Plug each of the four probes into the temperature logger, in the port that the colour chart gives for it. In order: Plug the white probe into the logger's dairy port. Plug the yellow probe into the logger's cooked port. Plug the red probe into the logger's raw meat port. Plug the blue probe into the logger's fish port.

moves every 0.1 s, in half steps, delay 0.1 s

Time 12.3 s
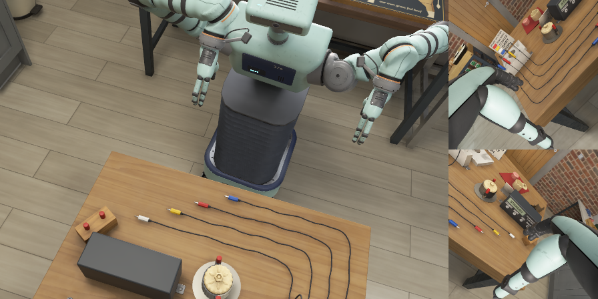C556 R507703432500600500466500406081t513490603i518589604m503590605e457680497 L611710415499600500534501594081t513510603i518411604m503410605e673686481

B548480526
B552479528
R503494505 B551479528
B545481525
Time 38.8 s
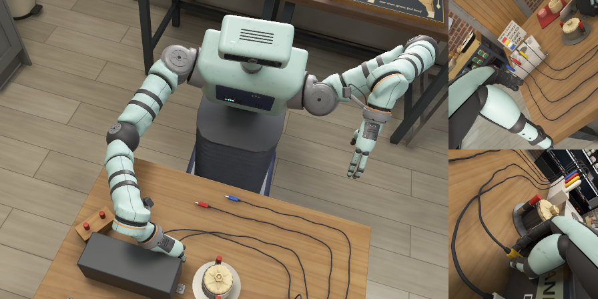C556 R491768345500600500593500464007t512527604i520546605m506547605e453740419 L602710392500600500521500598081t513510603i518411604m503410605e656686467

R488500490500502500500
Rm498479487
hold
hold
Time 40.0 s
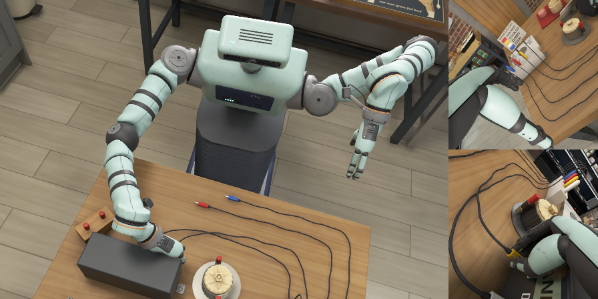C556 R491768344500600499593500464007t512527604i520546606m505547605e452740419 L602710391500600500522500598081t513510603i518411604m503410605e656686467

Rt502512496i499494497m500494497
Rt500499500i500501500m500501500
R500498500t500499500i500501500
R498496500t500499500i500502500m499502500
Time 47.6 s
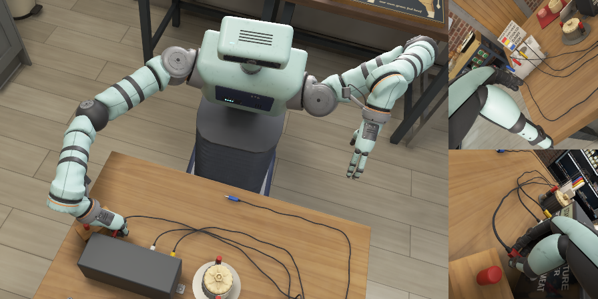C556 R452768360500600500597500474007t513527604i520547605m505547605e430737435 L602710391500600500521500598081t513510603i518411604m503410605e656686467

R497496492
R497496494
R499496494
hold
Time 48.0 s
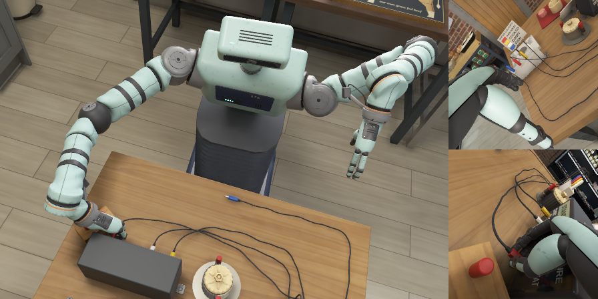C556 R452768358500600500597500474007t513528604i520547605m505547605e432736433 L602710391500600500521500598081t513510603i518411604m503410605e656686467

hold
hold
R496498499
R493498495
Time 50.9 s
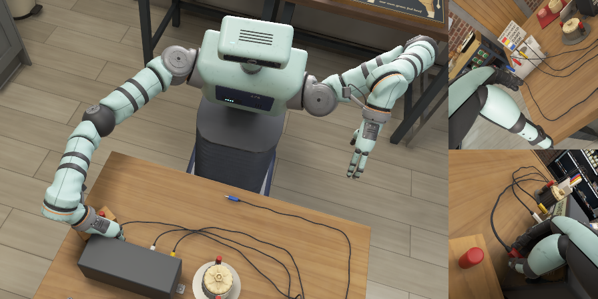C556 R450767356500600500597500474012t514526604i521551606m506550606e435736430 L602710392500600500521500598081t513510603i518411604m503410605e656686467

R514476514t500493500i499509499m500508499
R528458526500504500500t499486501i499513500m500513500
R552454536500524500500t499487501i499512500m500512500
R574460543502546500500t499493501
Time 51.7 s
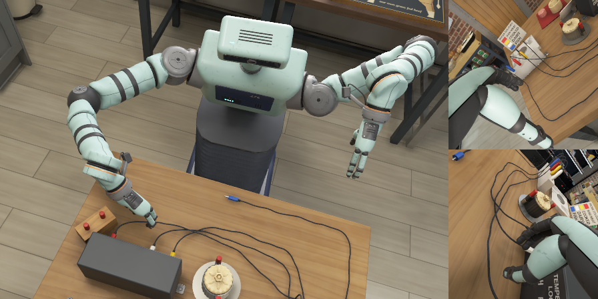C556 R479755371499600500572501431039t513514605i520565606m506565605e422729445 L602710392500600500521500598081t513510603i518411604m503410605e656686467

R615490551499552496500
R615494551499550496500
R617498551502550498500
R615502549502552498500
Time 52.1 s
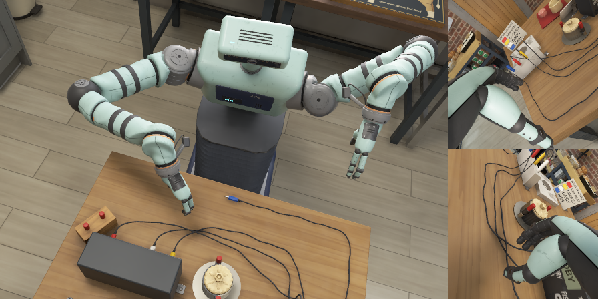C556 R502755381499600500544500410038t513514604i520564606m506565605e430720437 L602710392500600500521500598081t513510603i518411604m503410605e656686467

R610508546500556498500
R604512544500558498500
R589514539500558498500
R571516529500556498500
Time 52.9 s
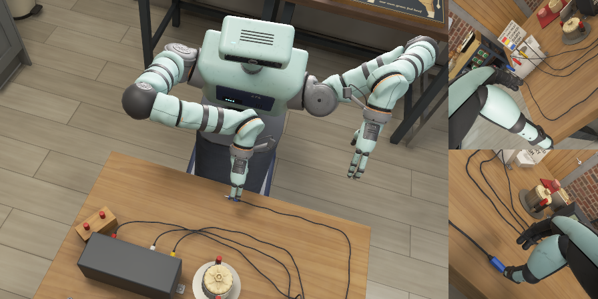C556 R535762394500600500474500403038t513514604i520564606m506565605e469699421 L602710391500600500521500598081t513510603i518411604m503410605e656686467

hold
hold
R498522500500502500500t500503500i500497500m500497500
R496548501t500505500i500495500m500495500
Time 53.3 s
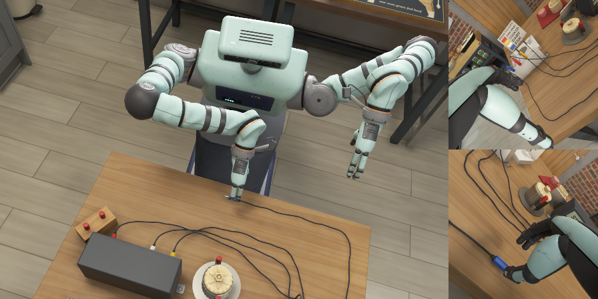C556 R535763394500600500474500404038t513514604i520564606m506565605e469700420 L602710391500600500521500598081t513510603i518411604m503410605e656686467

R496552501i500494500m500495500
R496544501t500504500i500494500m500494500
R498530502500502500500t500504500i500494500m500494500
R498518502t500504500i500494500m500494500
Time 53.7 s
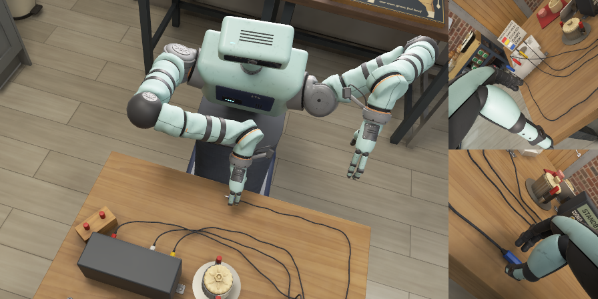C556 R534775393500600500472500404025t513519604i520557606m506557606e470706417 L602710391500600500521500598081t513510603i518411604m503410605e656686467

R498508502t500504500i500494500m500494500
Rt500504500i500494500m500494500
Rt500505500i500494500m500494500
Rt500505500i500493500m500494500
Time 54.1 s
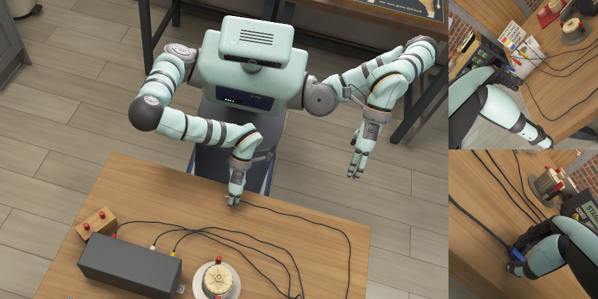C556 R534776393500600500472500404016t513523605i520552606m506551606e471707417 L602710392500600500521500598081t513510603i518411604m503410605e656686467

Rt500505500i500492499m500494500
Rt499500500i500492499m500499499
R501500504t501518494i498490496m499492495
Rt504534483i496484492m498485491
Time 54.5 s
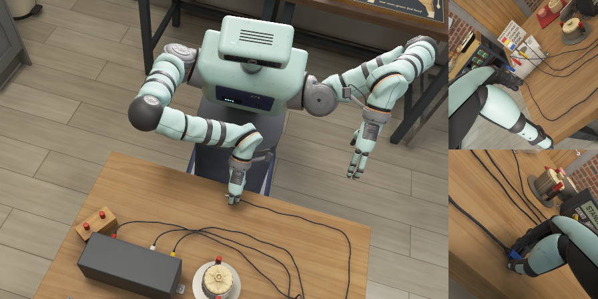C556 R534776393500600500472500404010t513524605i521546606m506548606e471707417 L602710391500600500522500598081t513510603i518411604m503410605e656686467

Rt507544471i494479487m498479486
Rt508543472
Rt509543472i492480489m497477486
Ri493478489
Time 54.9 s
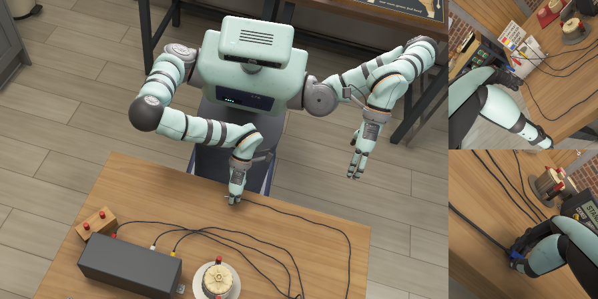C556 R535776393500600500472500404006t511528604i521546605m505547605e471707417 L602710391500600500521500598081t513510603i518411604m503410605e656686467

Ri494478488
hold
R496496501
R492476501500498500500
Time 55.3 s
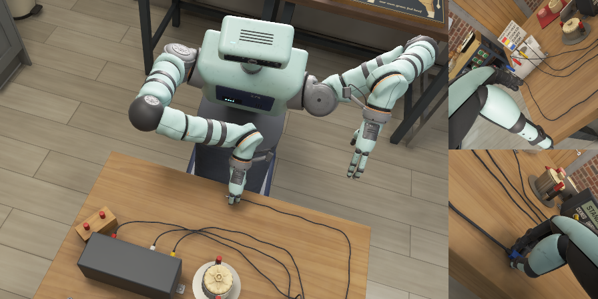C556 R534776393500600500472500404006t511528604i520546606m505548606e470707417 L602710391500600500521500598081t513510603i518411604m503410605e656686467

R486456498500492500500
R471448494500474500500
R454448489500456500500
R436454482500448500500
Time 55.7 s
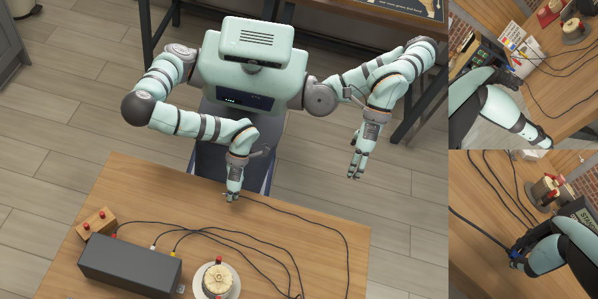C556 R530767392500600500486500401006t511528604i520546606m505547606e457707422 L602710392500600500522500598081t513510603i518411604m503410605e656686467

R423460476500446500500
R415468473500446500500t510542472i494477486m498476484
R408476470500446500500
R404482466500446500500
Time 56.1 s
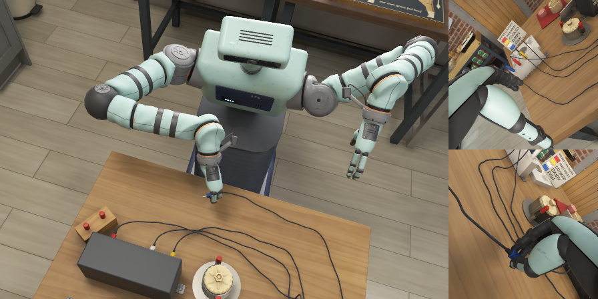C556 R513759386500600500527500404006t512528604i520546606m505547606e433716435 L602710391500600500522500598081t513510603i518411604m503410605e656686467

R399488463500446500500
R401496461498446500500
R403502461498446502500i494476487m498478485
R409510460498446502500
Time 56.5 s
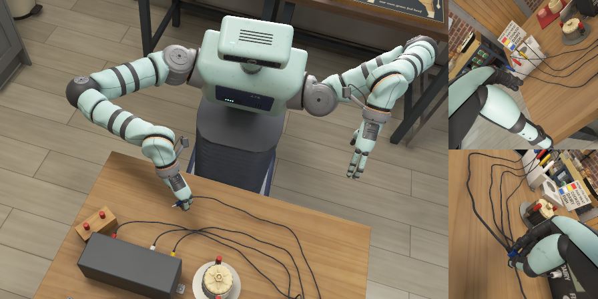C556 R488758376501600501567500426006t515527604i520547606m505545605e422724446 L602710392500600500522500598081t513510603i518411604m503410605e656686467

R417514458498444502500
R427520459500444502500
R441526461500450502500i494474486m498480487
R458532466498468500500
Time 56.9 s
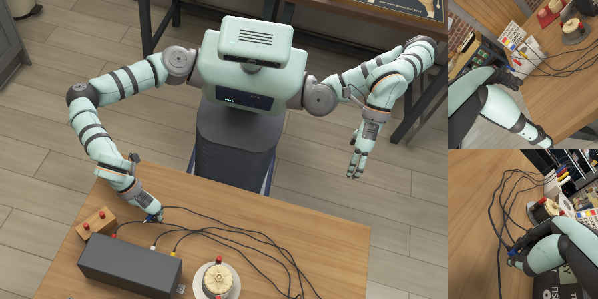C556 R472762368501600501589500455006t516528604i520548606m505545605e424732441 L602710391500600500521500598081t513510603i518411604m503410605e656686467

R473530472
R487516484t503541473
hold
R500498502
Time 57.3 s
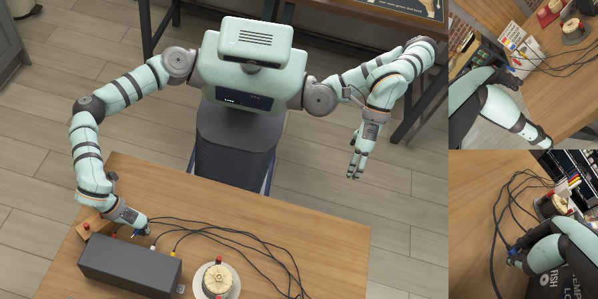C556 R467768362501600500593499464006t517528604i520548606m505545605e427735438 L602710391500600500522500598081t513510603i518411604m503410605e656686467

hold
hold
R502496502500492502500
R500494502500480502500t501541473
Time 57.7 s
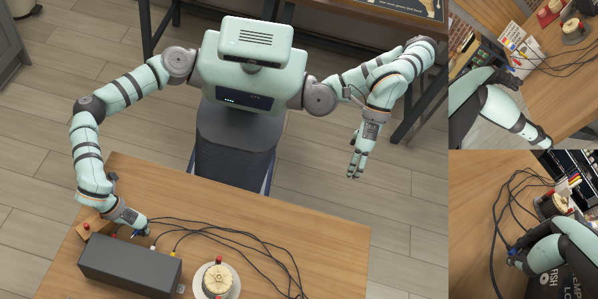C556 R467768362500600500593500464006t517528604i520548606m505545605e427735437 L602710391500600500521500598081t513510603i518411604m503410605e656686467

R500496500500470500500
R500496500500466500500
R500496500500470500500
R500496500498478500500
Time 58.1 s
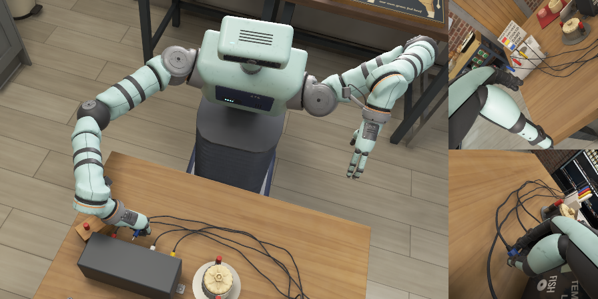C556 R467768362500600500599500486006t516528604i520548606m505545605e432735432 L602710391500600500521500598081t513510603i518411604m503410605e656686467

R500498502498488500500
hold
hold
hold
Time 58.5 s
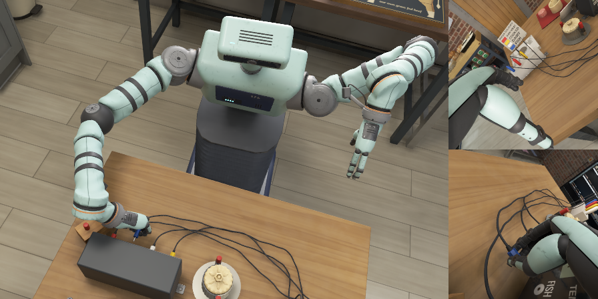C556 R467768362500600500600500494006t516528604i520548606m505545605e433735431 L602710391500600500521500598081t513510603i518411604m503410605e656686467

hold
Rt501541473m498481487
hold
hold
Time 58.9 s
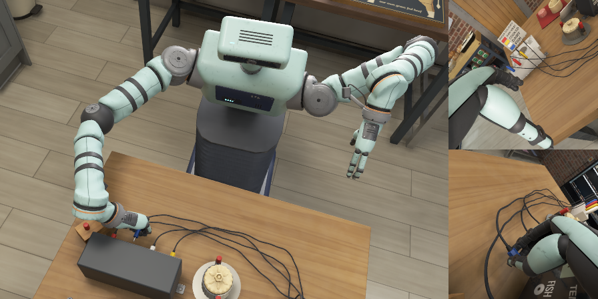C556 R467768362500600500600500494006t515528604i520548606m505545605e433735431 L602710391500600500521500598081t513510603i518411604m503410605e656686467

hold
hold
Rt507540475i494476487m497476485
Ri495478487m497474483
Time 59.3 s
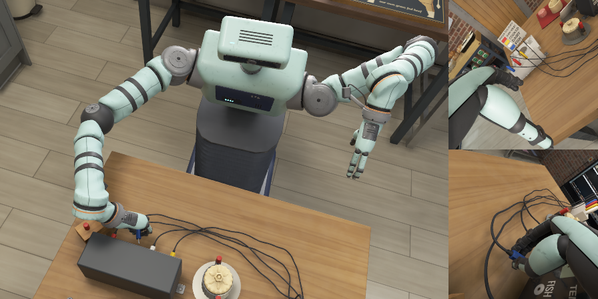C556 R467768362500600500600500494003t502530602i519542605m507550607e433735431 L602710391500600500521500598081t513510603i518411604m503410605e656686467

Rt515538477i495482489m496473482
Rt519537477i496486491m496472481
Rt523536478i497490494m496471480
Rt521533480i497491495m495471481
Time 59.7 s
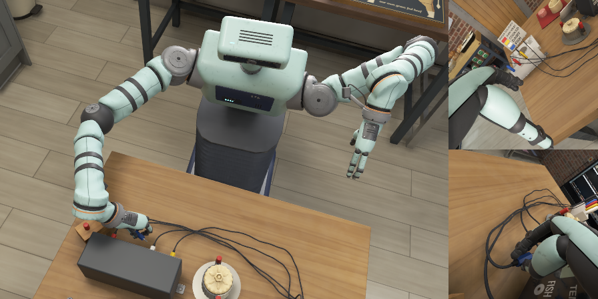C556 R467768362500600500600500494000t499541597i515528596m508554609e433735431 L602710391500600500521500598081t513510603i518411604m503410605e656686467

Rt517526485i499496499m495465477
Rt513521487m494462474
hold
Rt511520488
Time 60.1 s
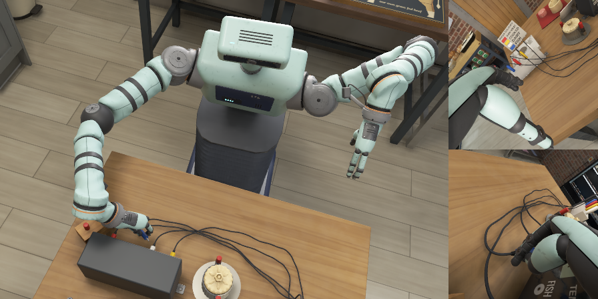C556 R467768362500600500600500494000t503545597i515525596m508558610e433735431 L602710391500600500521500598081t513510603i518411604m503410605e656686467

R501496506
R505494519
R509492531500506500500
R511492535500526500500t510520489
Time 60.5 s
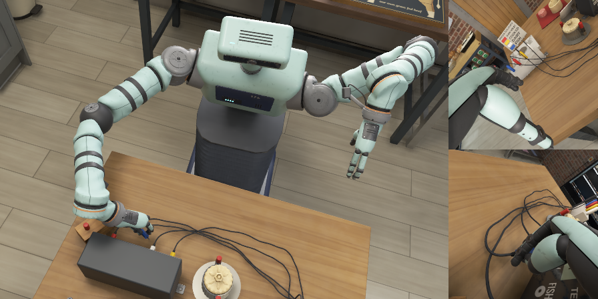C556 R468767365500600500600500492000t503544597i515525596m508557610e430735434 L602710391500600500522500598081t513510603i518411604m503410605e656686467

R511492535500544500500
R512494537500552498500
R513496534500554498500
R513498534502554498500
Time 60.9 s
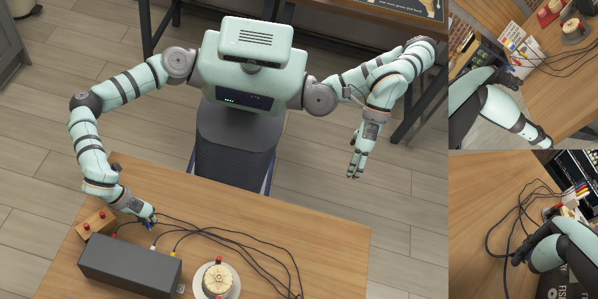C556 R471766371499600499592500460000t502544598i515525596m508557610e421733447 L602710392500600500522500598081t513510603i518411604m503410605e656686467

R513500534502554500500t510519489m493461473
R513498532500554500500
R515500532500552498500
R515500532500552498500
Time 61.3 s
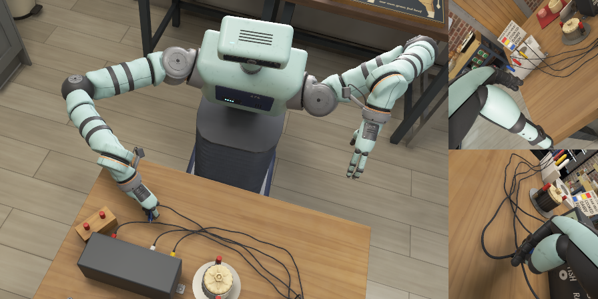C556 R474767379500600500564500423000t500544597i515524596m509556610e416728456 L602710392500600500521500598081t513510603i518411604m503410605e656686467

R515502530502554500500t511518491m492463474
R515504528502554500500t518526483m493465479
R512504526500554500500
R512504524500554500500
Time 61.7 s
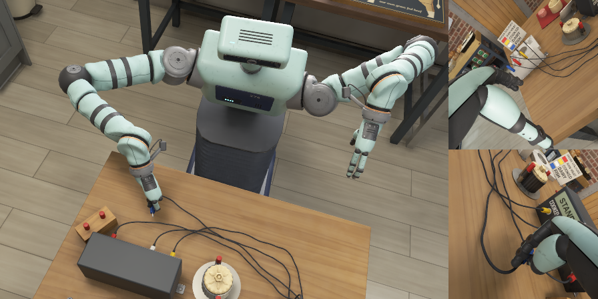C556 R477769386500600500527500404000t499555591i515524595m505535601e415725458 L602710391500600500521500598081t513510603i518411604m503410605e656686467

R511506521500554500500t517514491m498488491
R509508519500556498500i500499500m498488492
R509508517500550498500
R508514515500532500500
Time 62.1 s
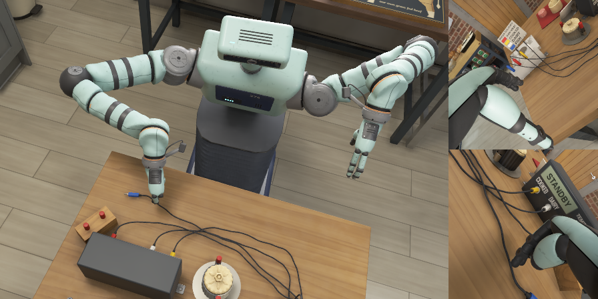C556 R479771389500600500491500400000t499555592i515524596m505535601e418723453 L602710391500600500521500598081t513510603i518411604m503410605e656686467

R506518513500514500500i499499499m498487491
R501514508t517515490
R501506504500502500500t516510495i500502501m499490493
Rt515504499i502506504m500493495
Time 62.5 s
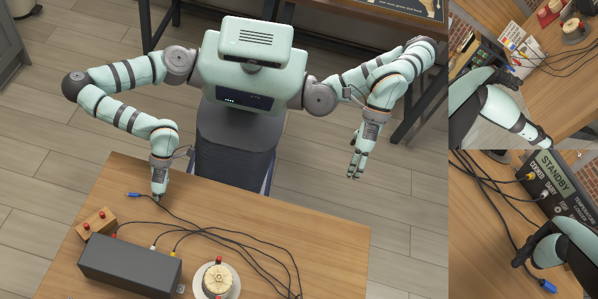C556 R480774391500600500481500402000t499555592i514523595m505536601e419725451 L602710391500600500522500598081t513510603i518411604m503410605e656686467

Rt514497504i503509506m500497498
R500496502t511495504i503509505m501499498
R500490502t511490506i503513505m503506501
R498484502500498500500t513475510i503520505m504522504
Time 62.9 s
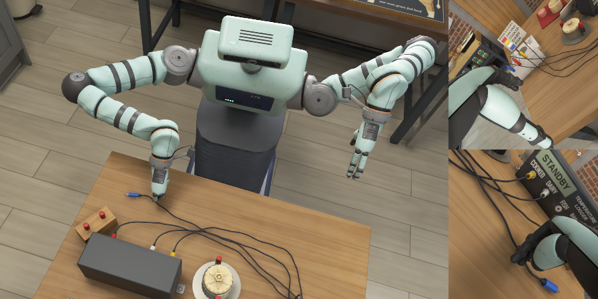C556 R480774391500600500480500402000t498551594i517532601m505535601e419724451 L602710391500600500521500598081t513510603i518411604m503410605e656686467

R496476503500496500500t505462510i503530504m503530504
R494470503500494500500t504462509i501522502m502527503
R488468504500492500500t507476503i500516500
R485470504500494500500t506490501m499506500
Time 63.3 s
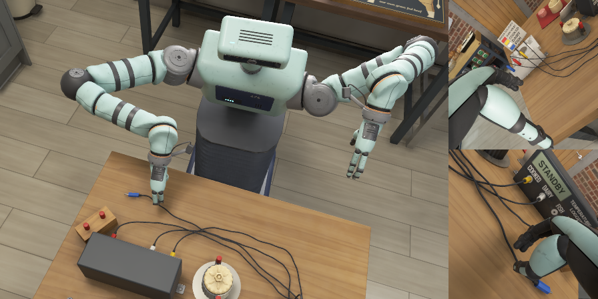C556 R479769391500600500484500401032t505517604i520560606m508564605e418722454 L602710391500600500521500598081t513510603i518411604m503410605e656686467

R480474503500494500500t505497500m498501500
R478478503500494500500t503500500
R475482506500494500500m499499500
R473486506500494500500t501501500
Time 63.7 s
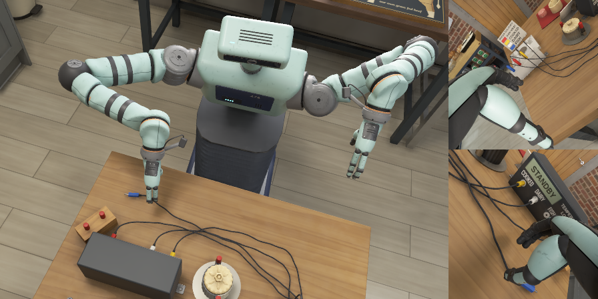C556 R474764392500600500490500401041t511512604i520565605m506567605e415720460 L602710391500600500522500598081t513510603i518411604m503410605e656686467

R472488504500494500500
R471490507500496500500t501501500m499499500
R471492507500496500500
R471494507500496500500t501501500m499499500
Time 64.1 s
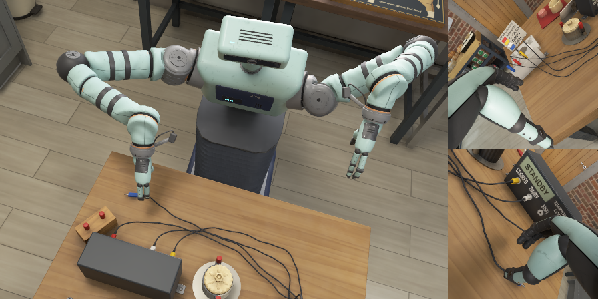C556 R467762393500600500493500400040t512513604i520565605m506566605e413718467 L602710391500600500522500598081t513510603i518411604m503410605e656686467

R471496507500496500500
R470496505500496500500m500499500
R476498504
R485498504500498500500
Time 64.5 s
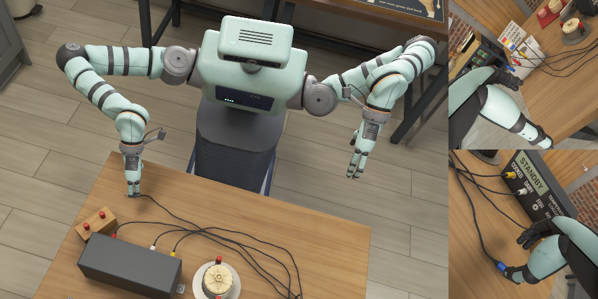C556 R461762394500600500496500400039t513513604i520565605m505565605e412718473 L602710392500600500522500598081t513510603i518411604m503410605e656686467

R492498503
hold
R500496502
R500496502
R500498502t500502500i500498500m500498500
R500508502t500505500
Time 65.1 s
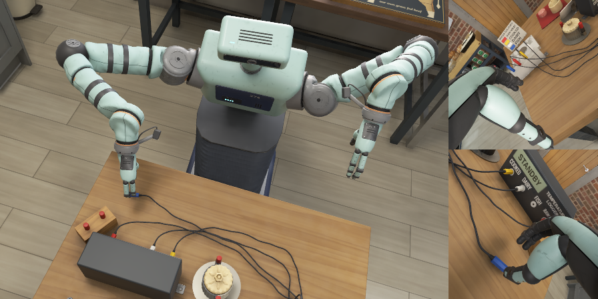C556 R460762394500600500497500400039t513513604i520565605m506565605e412717474 L602710391500600500521500598081t513510603i518411604m503410605e656686467

R500522502t502520496i500491499m500491498
R500536502t500503500i500498500m500498500
R500544502t501514497i500492499m500492498
R500540502t499492501i500502500m500502501
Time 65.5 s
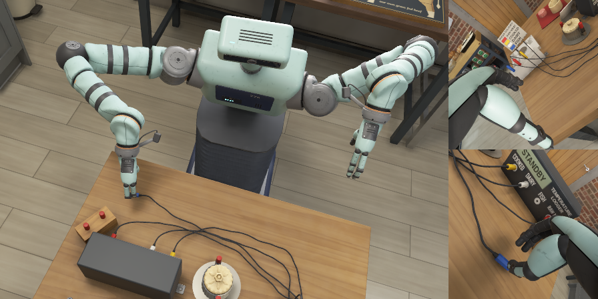C556 R460769394500600500497500400023t513524603i520559605m506559604e411720474 L602710391500600500521500598081t513510603i518411604m503410605e656686467

R502528502498502500500t499493501
R502518502t499491502i500504501
R500512502500500500500
R500506502
